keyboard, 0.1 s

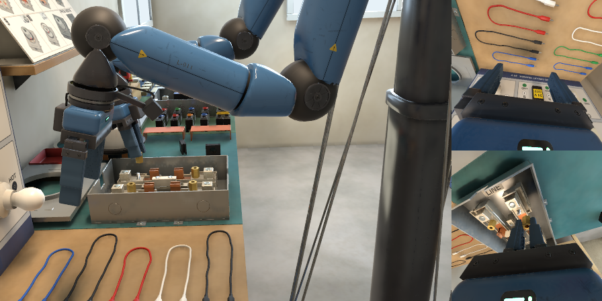R -228 367 1014, 23 97 -3, 23 -2 97, 16. L -229 273 618, -24 97 -5, 2 -5 -100, 94. Base. Camera 475, -1 35 94, 100 3 0

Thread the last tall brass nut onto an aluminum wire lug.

R> f3 s4 q3 x16
